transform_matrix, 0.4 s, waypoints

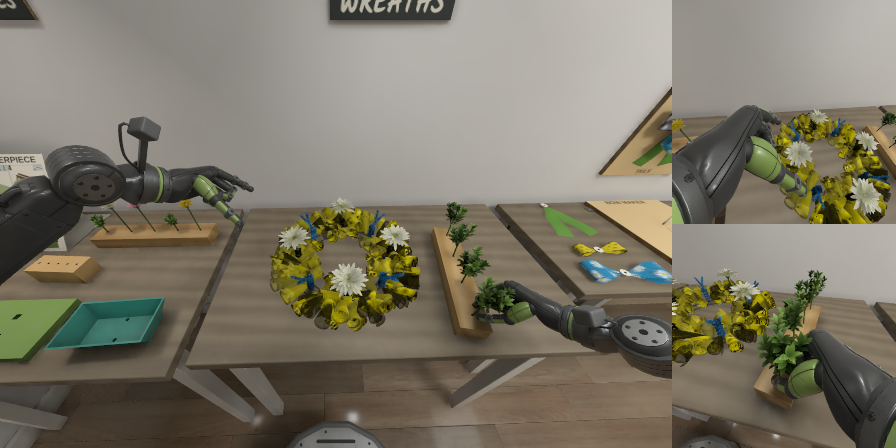R 356 -325 69, 11 58 -81, 99 -7 8, 4, tips 18 33 125, 16 60 124, 6 44 75, -10 40 66, -22 39 60. L 491 195 268, 6 -70 -71, -100 -9 0, 72, tips 15 12 123, 15 -105 124, 6 -43 75, -10 -40 66, -21 -39 59. Base. Camera 105 -1 545, 75 0 -66, 0 -100 0
right matrix: 0.011 0.994 0.105 0.356 0.809 -0.071 0.584 -0.325 0.588 0.079 -0.805 0.069; gripper: 0.004; thumb: 0.018 0.033 0.125; index: 0.016 0.060 0.124; middle: 0.006 0.044 0.075; ring: -0.010 0.040 0.066; little: -0.022 0.039 0.060
left matrix: 0.070 -0.996 0.063 0.491 -0.706 -0.094 -0.702 0.195 0.705 0.004 -0.709 0.268; gripper: 0.072; thumb: 0.015 0.012 0.123; index: 0.015 -0.105 0.124; middle: 0.006 -0.043 0.075; ring: -0.010 -0.040 0.066; little: -0.021 -0.039 0.059
base: 0.000 0.000 0.000

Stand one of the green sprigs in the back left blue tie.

right gripper: 0.000; thumb: 0.021 0.041 0.123; index: 0.018 0.054 0.123; middle: 0.006 0.043 0.074; little: -0.021 0.039 0.059
left matrix: 0.070 -0.996 0.063 0.491 -0.706 -0.094 -0.702 0.195 0.705 0.005 -0.709 0.268; index: 0.015 -0.106 0.124; middle: 0.006 -0.043 0.074; little: -0.022 -0.039 0.059
